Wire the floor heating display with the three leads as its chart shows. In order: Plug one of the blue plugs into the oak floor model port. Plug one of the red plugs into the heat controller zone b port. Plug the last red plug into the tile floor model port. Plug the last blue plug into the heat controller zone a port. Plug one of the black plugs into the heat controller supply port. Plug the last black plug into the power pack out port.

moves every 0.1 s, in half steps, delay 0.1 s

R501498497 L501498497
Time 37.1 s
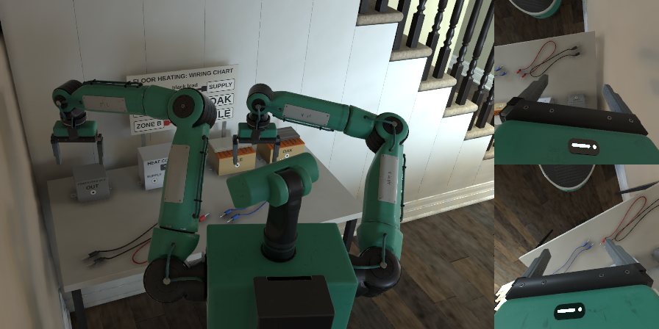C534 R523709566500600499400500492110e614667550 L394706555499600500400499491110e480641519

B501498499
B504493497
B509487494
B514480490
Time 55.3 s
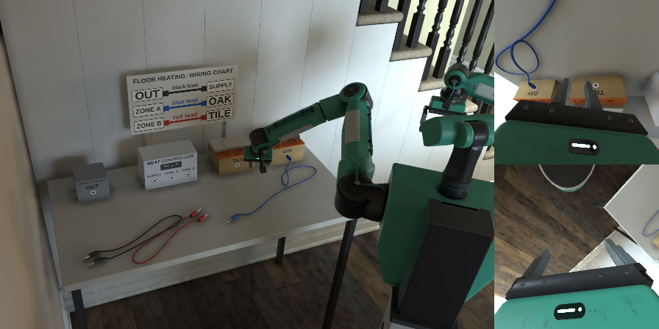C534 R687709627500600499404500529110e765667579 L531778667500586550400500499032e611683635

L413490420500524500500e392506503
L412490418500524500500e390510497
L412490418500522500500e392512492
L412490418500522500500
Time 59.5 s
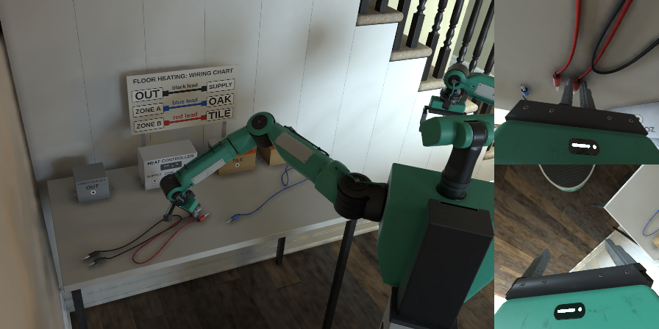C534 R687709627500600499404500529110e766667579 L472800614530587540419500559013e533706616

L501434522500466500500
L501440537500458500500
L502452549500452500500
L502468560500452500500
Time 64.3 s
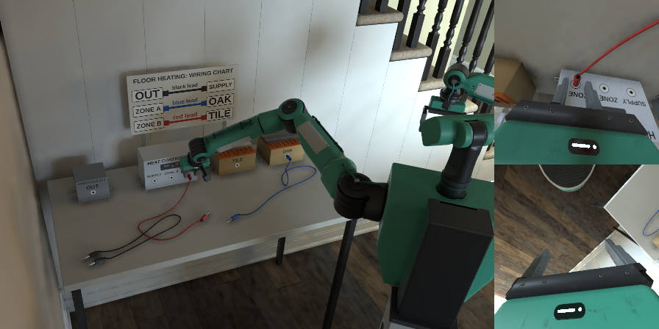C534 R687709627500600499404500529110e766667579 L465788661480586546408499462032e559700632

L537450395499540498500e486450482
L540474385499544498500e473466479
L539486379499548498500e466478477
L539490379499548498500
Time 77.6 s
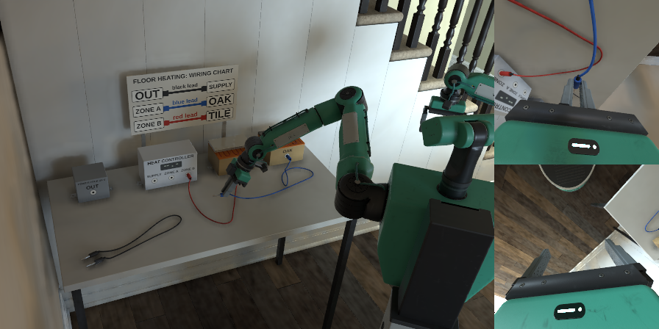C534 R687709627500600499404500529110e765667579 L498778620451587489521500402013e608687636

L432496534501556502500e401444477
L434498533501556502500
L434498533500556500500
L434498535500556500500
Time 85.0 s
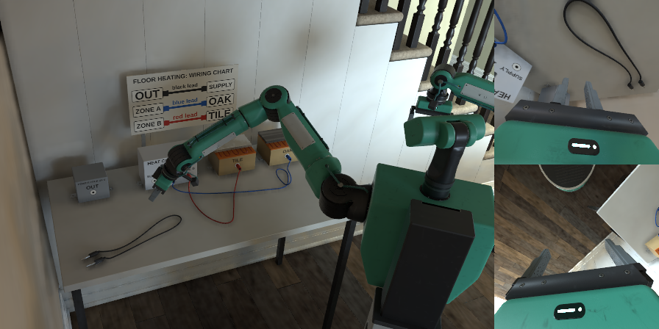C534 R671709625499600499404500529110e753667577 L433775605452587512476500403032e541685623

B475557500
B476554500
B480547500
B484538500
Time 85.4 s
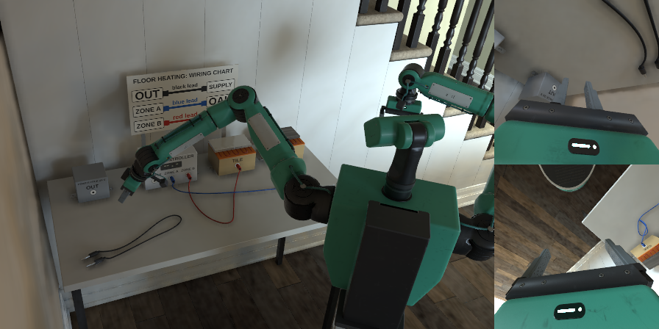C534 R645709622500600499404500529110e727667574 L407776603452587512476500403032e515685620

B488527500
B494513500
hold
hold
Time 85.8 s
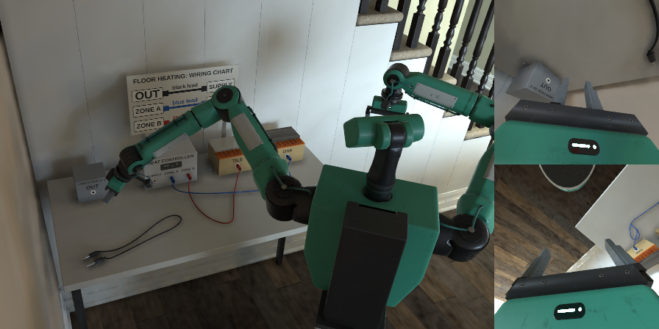C534 R635709620500600499404500529110e715667572 L397776601452587512476501403032e503685619

hold
hold
hold
hold
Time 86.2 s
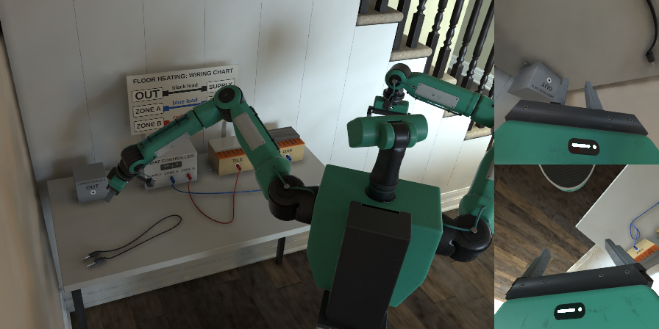C534 R636709621500600499404500529110e715667572 L398775602452587512476500403032e503685619

hold
hold
hold
hold
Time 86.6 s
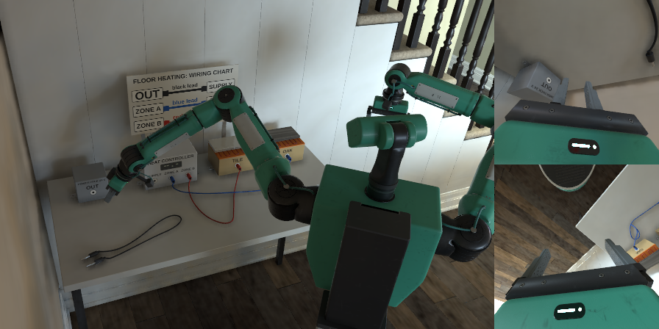C534 R636709621500600499404500529110e715667572 L398775602452587512476500403032e503685619

L498500481500492500500
L497502462500482500500
L494504435500470500500
L490506417500462500500
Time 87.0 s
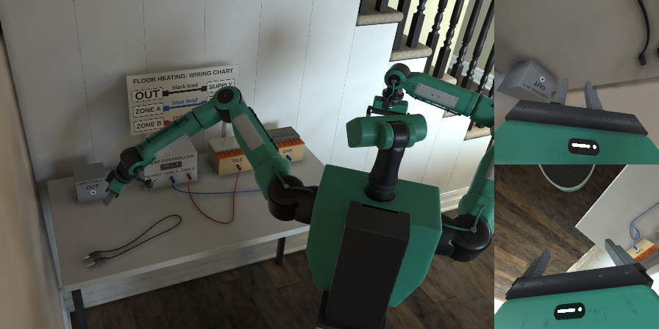C534 R636709621500600499404500529110e715667572 L397776597451587508484500401032e502686619

L489508404500456500500e478520494
L489508404500454500500e475522493
L491508404500454500500e473526492
L492510405498454501500e473534494
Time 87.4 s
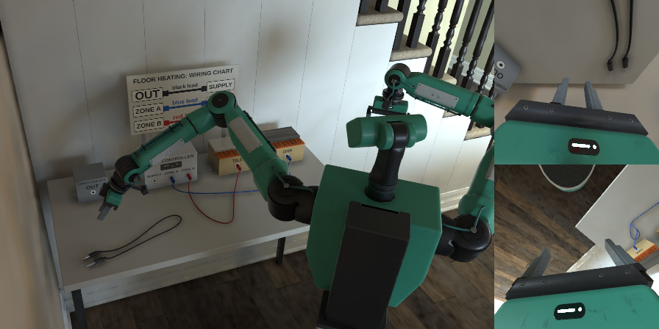C534 R636709620500600499404500529110e715667572 L395778578451587493516501401032e498690618

L491520408498454501500
L491534414499454503500
L496550434501456502500
L499556457500460500500
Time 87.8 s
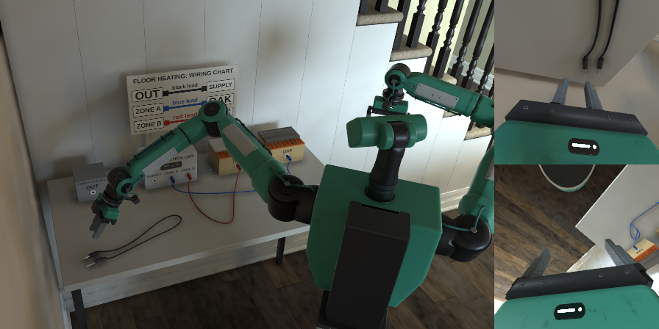C534 R636709620500600499404500529110e715667572 L393784560456587476548500412032e491698616

L502546475500472500500
L502528490500484500500
L505514496500492500500
L502504499500496500500
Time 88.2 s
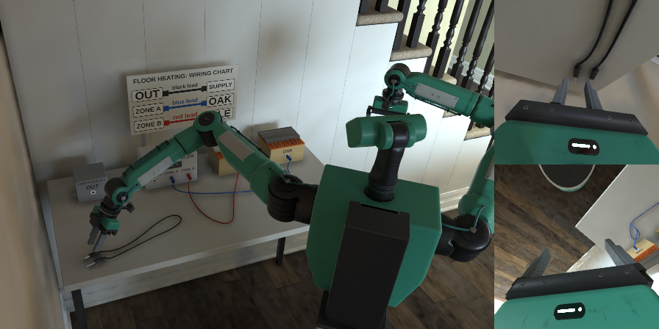C534 R636709621500600499404500529110e715667572 L393793555461587469562500422032e487707615

hold
L501498497
hold
hold
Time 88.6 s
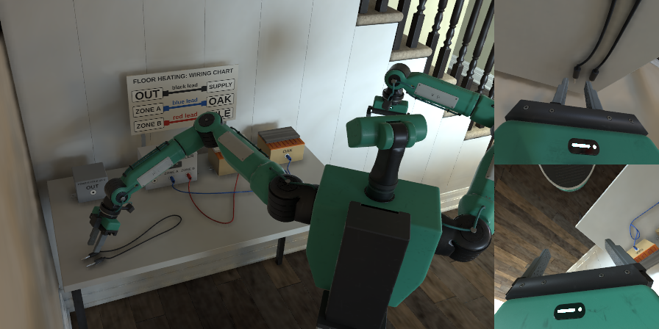C534 R636709621500600499404500529110e715667572 L393794555462587468564500423032e487708615

L502502499500500500495
L500508500
L498512501
L499514498
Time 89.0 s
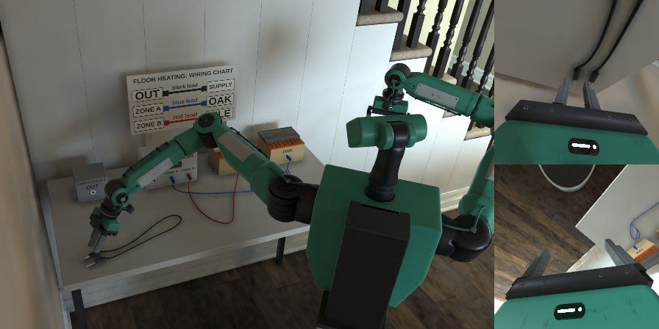C534 R636709621500600499404500529110e715667572 L393795556462587468564500423027e487709615

L500516500501500502500
L502516499
L501516497
L501514497
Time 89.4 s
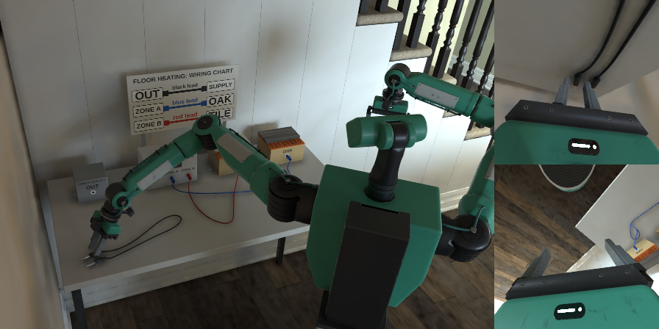C534 R636709621500600499404500529110e715667572 L393799556461586468564500423027e486710614

L501510497
L501506497e497498497
hold
L502500499500500500473
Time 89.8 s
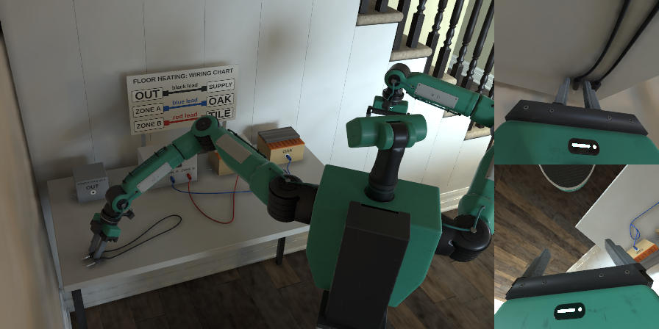C534 R636709621500600499404500529110e715667572 L393801556461587468564500423027e485711614

hold
hold
hold
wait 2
L501476497
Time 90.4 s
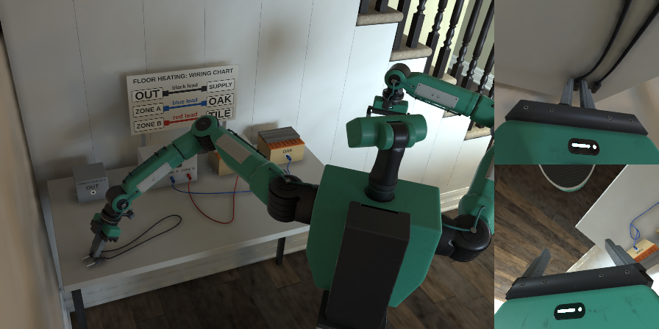C534 R636709621500600499404500529110e715667572 L393801556461586468564500423014e485711614

L501452497500502500500
L503424503500518500500
L506410515500536500500
L519410533502548499500
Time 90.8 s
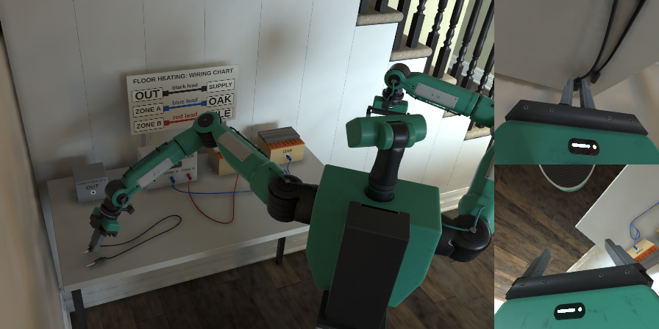C534 R636709621500600499404500529110e715667572 L393793556460586470560500420014e488706615

L529426553500550500500
L540452572500552500500e555432516
L548474586500552500500e557444517
L554490590500552500500e558458519
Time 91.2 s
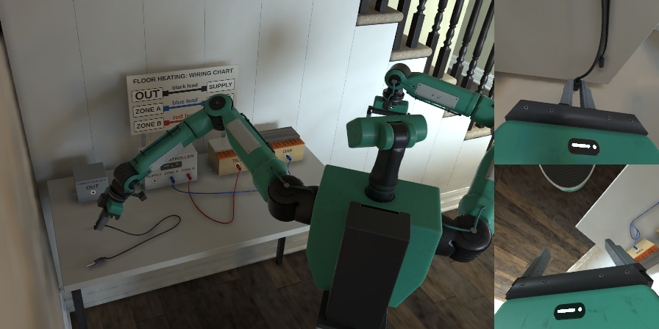C534 R636709620500600499404500529110e715667572 L398778567452586486528500404014e496690617

L555498592500552500500e556472519
L556500589500552500500
L557500591501552497500
L556498589501552497500
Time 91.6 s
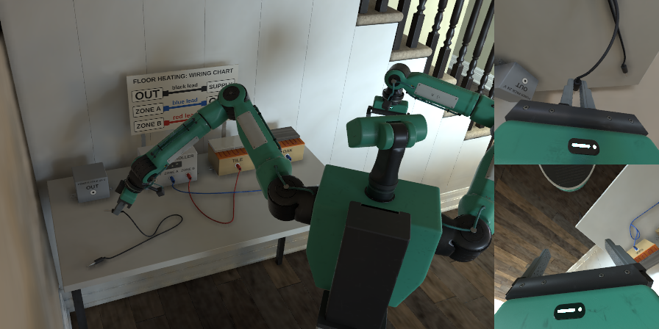C534 R636709621500600499404500529110e715667572 L408777585449586502495500400014e508683621

L557500591500552500500
L558500588500550500500e548494514
L558500590502552499500e543490510
L558500588502552499500e539494509
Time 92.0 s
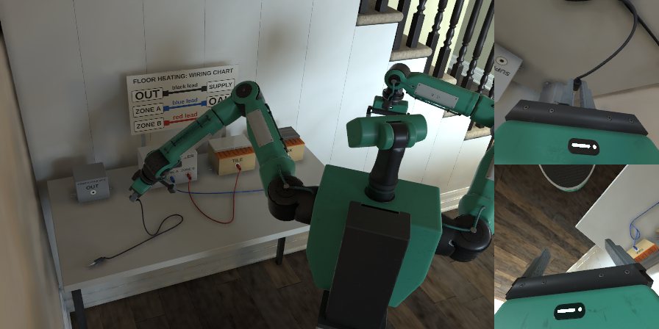C534 R636709621500600499404500529110e715667572 L421777606455587522455500411014e519682625

L558504588502552499500e537500510
L556514589500552500500e528508510
L551530583500550500500
L539550566502548499500
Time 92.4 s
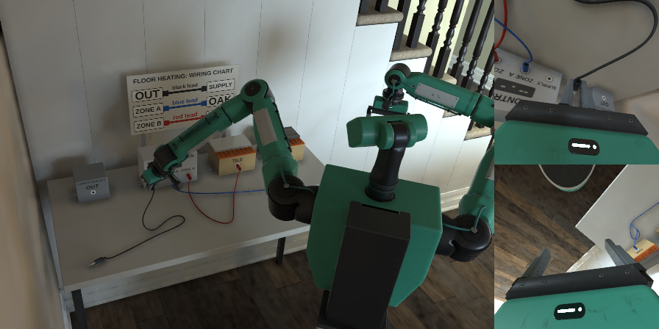C534 R636709620500600499404500529110e715667572 L433779626467587537425500434014e526682627

L524562546502544499500
L510554524500528500500
L504536509500514500500e481522502
L502516499e487510499
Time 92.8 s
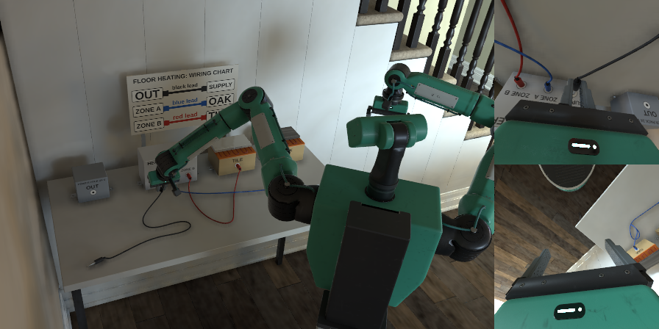C534 R636709621500600499404500529110e715667572 L438790637479587545409500458014e524690629

L501504497
hold
hold
hold
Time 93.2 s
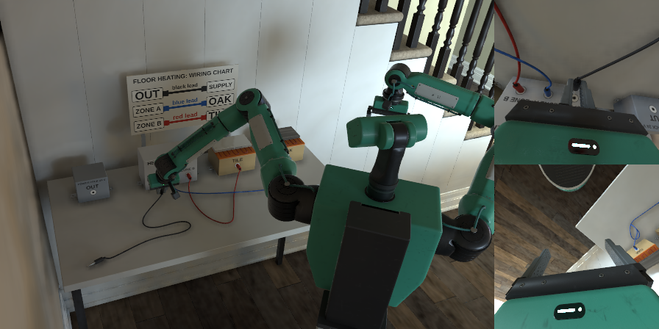C534 R636709620500600499404500529110e715667572 L438793637480587546408500460014e522691629

hold
hold
hold
L496496502
L491496508
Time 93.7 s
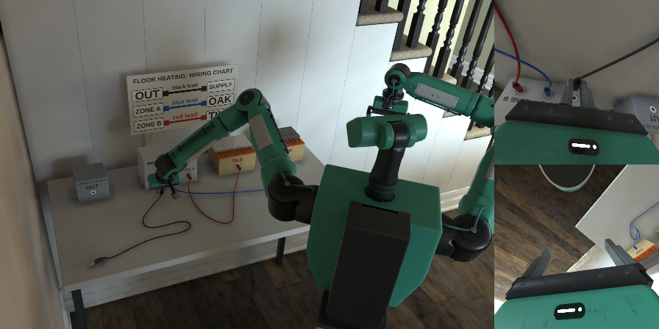C534 R636709621500600499404500529110e715667572 L438793637480587546408500460014e522691629

L486498513502500499500
L487498514
L489496516
L494496516
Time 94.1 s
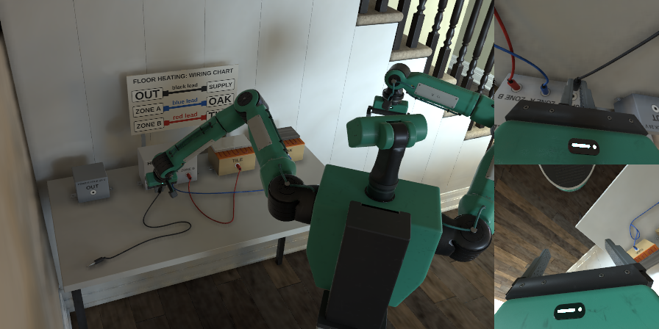C534 R636709621500600499404500529110e715667572 L435793640481586546408501460014e521692628

L496496515
L494496516
L491496519
L490498522
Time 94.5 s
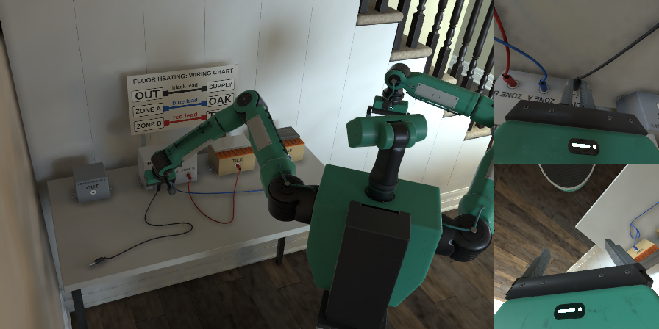C534 R636709621500600499404500529110e715667572 L434793644480586546408500460014e520693629

L488498527
L487498530
L488498527
L486498528
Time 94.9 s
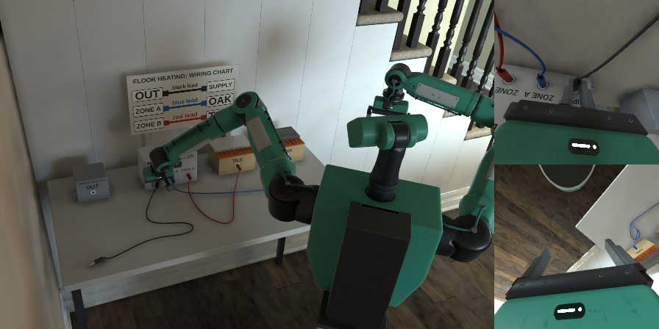C534 R636709620500600499404500529110e715667572 L432793648481587546408501461014e519694629

L486498528
Le497498499
hold
hold
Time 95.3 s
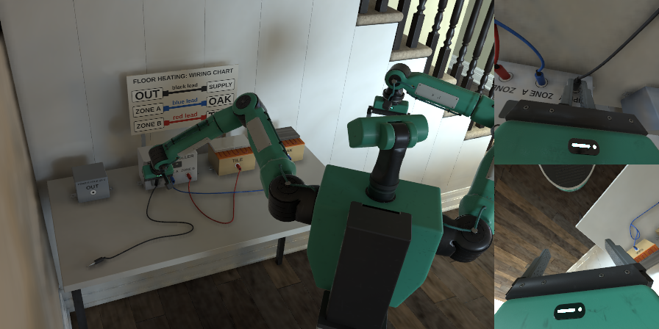C534 R636709620500600499404500529110e715667572 L431793650481587545408501461014e519695629

hold
hold
L497496503
L501496497503500503518
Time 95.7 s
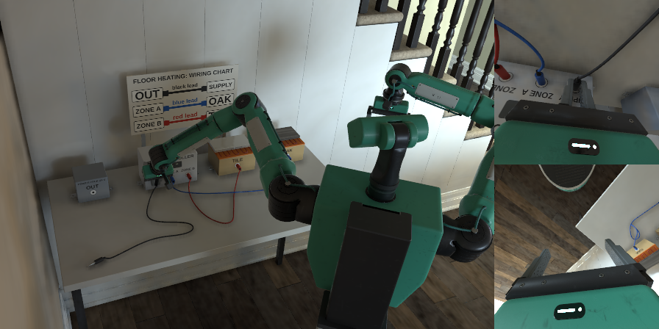C534 R636709620500600499404500529110e715667572 L431793650481587545408501461014e519695629

L502496495503500503500
hold
hold
L502492495
